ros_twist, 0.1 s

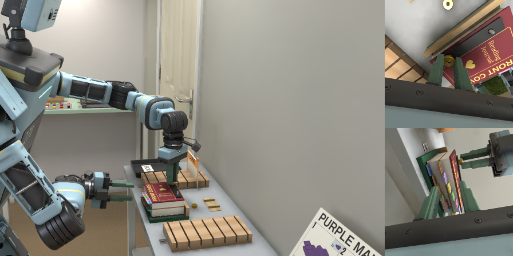R 387 81 61, 98 15 -14, 14 3 99, 36. L 533 111 90, -1 0 -100, -65 -76 0, 19. Base. Camera 411 -1245 665, 13 95 -27, 99 -12 4

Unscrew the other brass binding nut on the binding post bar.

right_twist: {linear: {x: 0.000, y: 0.000, z: 0.000}, angular: {x: 0.00, y: 0.00, z: 0.00}}
right_gripper: {position: 0.036}
left_twist: {linear: {x: 0.000, y: 0.000, z: 0.000}, angular: {x: 0.00, y: 0.00, z: 0.79}}
left_gripper: {position: 0.000}
cmd_vel: {linear: {x: 0.000, y: 0.000}, angular: {z: 0.00}}
